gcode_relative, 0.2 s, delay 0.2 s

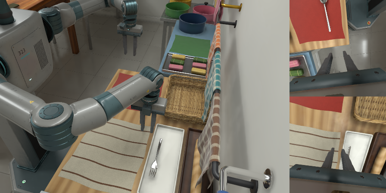R 663 -97 896, -1 0 -100, 100 0 -1, 28. L 440 394 938, 0 -1 -100, -100 0 0, 43. Base. Camera 779 -694 1616, -16 73 -67, 97 24 3

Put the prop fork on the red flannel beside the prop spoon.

T1 G91 G1 X17.1 Y-21.8 Z-9.2 A-0.1 B-0.1 C0.0 S28.4
